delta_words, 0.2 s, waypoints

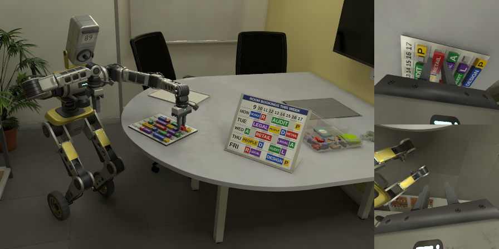R -438 724 1635, 0 100 0, 56 0 -83, 35. L -1 843 1704, 0 100 0, -67 0 -74, 23. Base. Camera 896, 2 44 90, 100 -4 0

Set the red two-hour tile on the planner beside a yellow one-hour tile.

R right 0 L down 6 close 23 B500500500
